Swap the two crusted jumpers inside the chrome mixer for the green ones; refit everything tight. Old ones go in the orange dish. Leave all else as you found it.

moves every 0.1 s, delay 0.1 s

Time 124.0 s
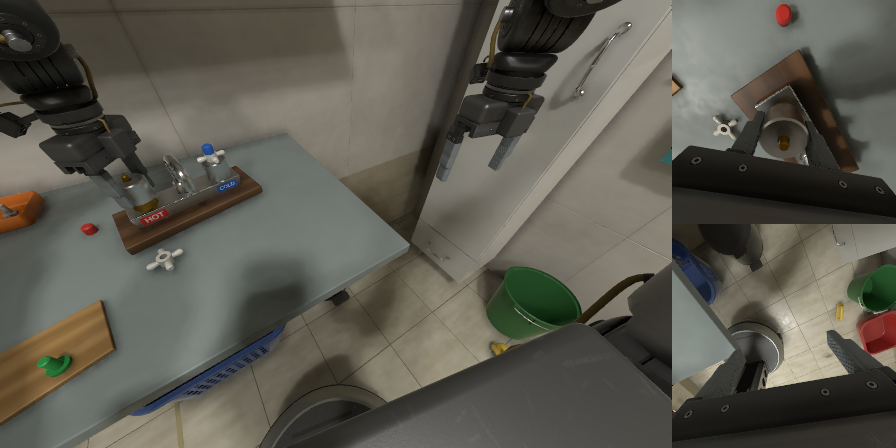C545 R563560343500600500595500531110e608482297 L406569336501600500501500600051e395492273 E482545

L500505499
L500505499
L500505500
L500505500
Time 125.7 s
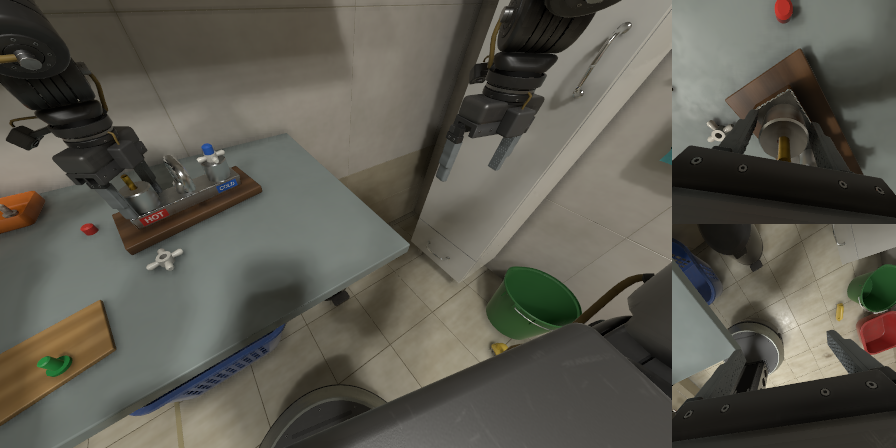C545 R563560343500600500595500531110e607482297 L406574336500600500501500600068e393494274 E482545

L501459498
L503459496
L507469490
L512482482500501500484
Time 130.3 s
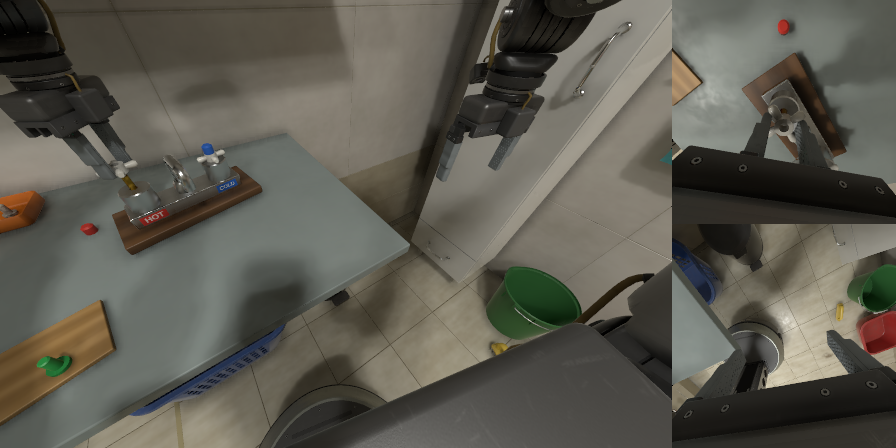C545 R563560343500600500595500531110e608482297 L406555336500600500501500600033e404484270 E482545

hold
L500501500
L500502500
L500503500
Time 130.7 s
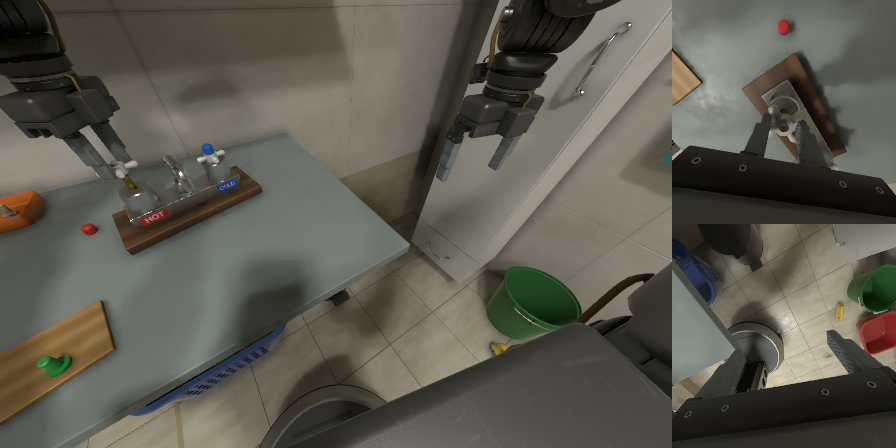C545 R563560343500600500595500531110e608482297 L406555336500600500501500600033e404484270 E482545

L500505500
L500506500
L500506500
L500505500
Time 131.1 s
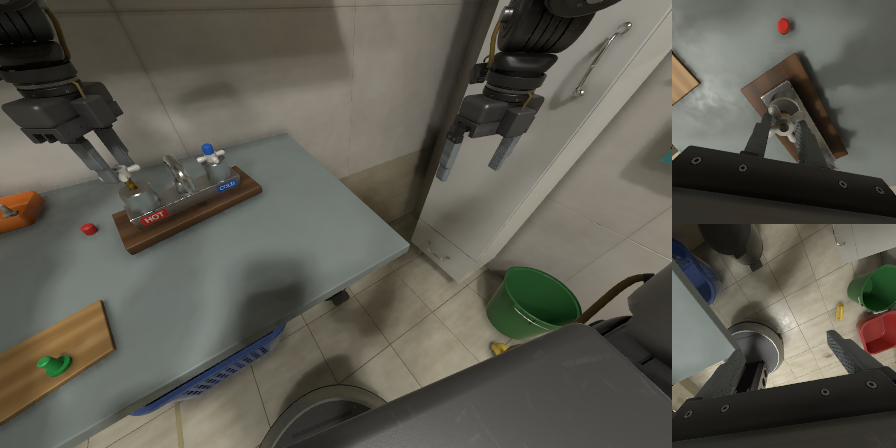C545 R563560343500600500595500531110e608482297 L406557336500600500501500600033e403485271 E482545

L500505500
L500505500
L500505499
L500505499
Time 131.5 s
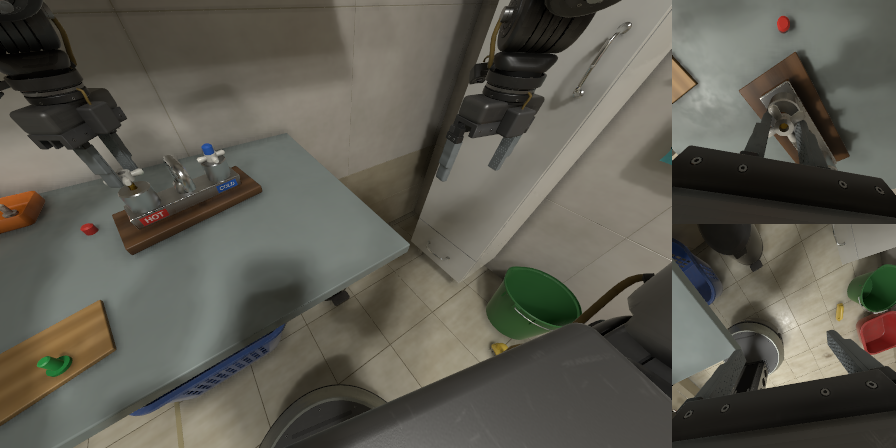C545 R563560343500600500595500531110e608482297 L406559336500600500501500600033e402486271 E482545

L500505500
L500505500
L500506500
L500506500
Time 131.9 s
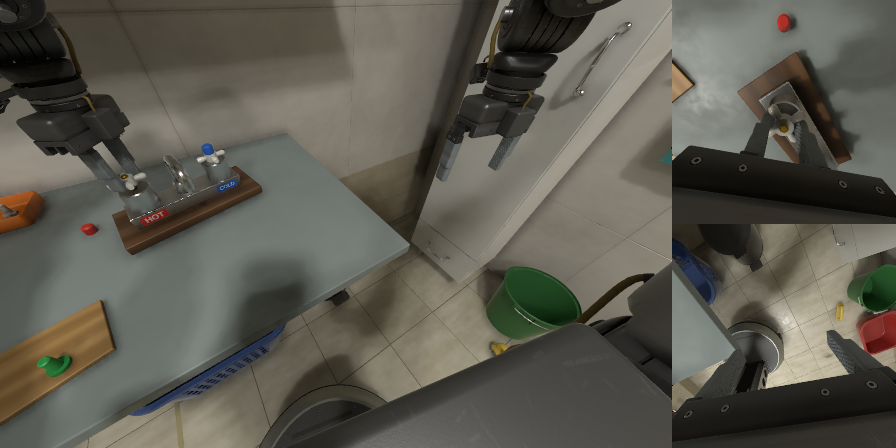C545 R563560343500600500595500531110e608482297 L406561336500600500501500600033e400487271 E482545

L500505500
L500504500
hold
L500501500500499500519
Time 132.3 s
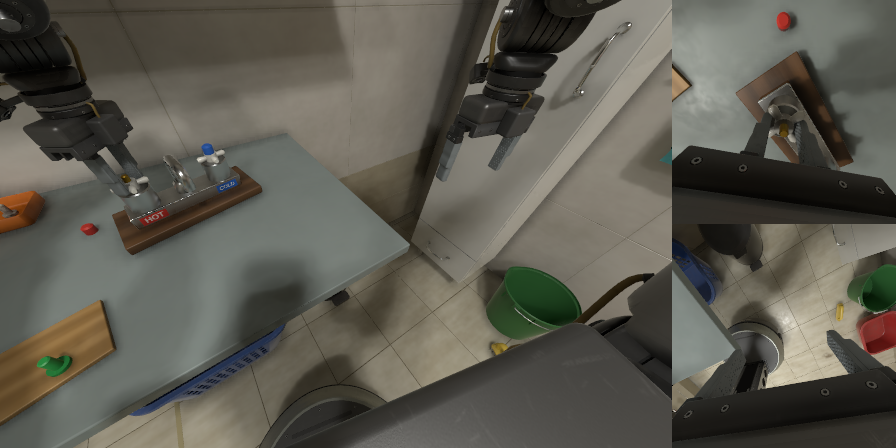C545 R563560343500600500595500531110e608482297 L406563336500600500501500600033e399488272 E482545

hold
hold
hold
hold
